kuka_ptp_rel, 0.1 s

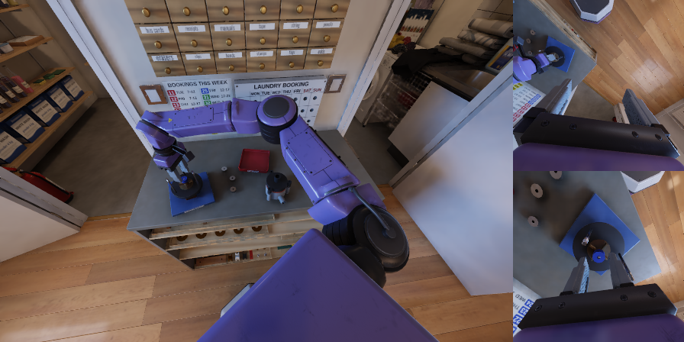R joints 104 19 69 71 79 95 164, 592 -89 132, 0 0 -100, -56 83 0, 38. L joints 152 -1 14 47 44 -133 61, 540 171 484, 0 0 -100, 0 100 0, 94. Torso joints 778. Base. Head -40 50. Camera 109 -49 629, 49 -41 -77, -64 -77 0

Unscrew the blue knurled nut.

R: PTP_REL {A1 -0.53, A2 -0.03, A3 -0.10, A4 -0.18, A5 -0.10, A6 -0.53, A7 0.12}
